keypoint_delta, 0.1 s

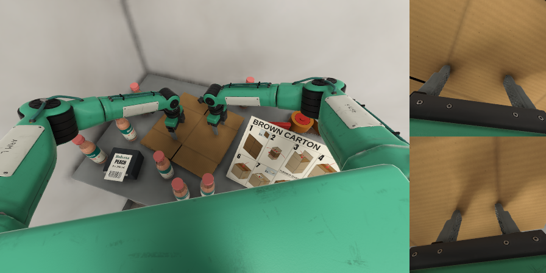R 74 722 496, 17 98 -10, 50 0 86, 60. L -130 720 487, 7 100 -2, 26 0 97, 96. Base. Head -10 58. Camera 747, 0 85 52, 100 0 0

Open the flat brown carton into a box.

R484504517506499496497499510 L485505498491500501513500505 B500500500
